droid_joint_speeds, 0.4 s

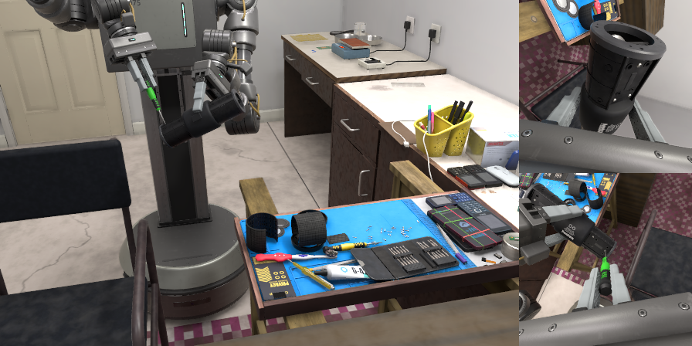R joints 119 18 -101 126 -63 -12 165, 496 -34 300, 46 32 -83, 56 -83 -1, 16. L joints 28 -4 -22 126 12 -104 -111, 571 98 235, 72 -25 -64, 50 -46 74, 69. Torso joints 662. Camera 1620 47 611, -88 15 -46, 18 98 -3

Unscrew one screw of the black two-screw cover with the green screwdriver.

[-0.01, -0.01, 0.00, -0.04, 0.00, 0.01, -0.03, 1.00, 0.00, 0.00, -0.01, 0.00, 0.00, 0.00, 0.01, 0.54, 0.000]
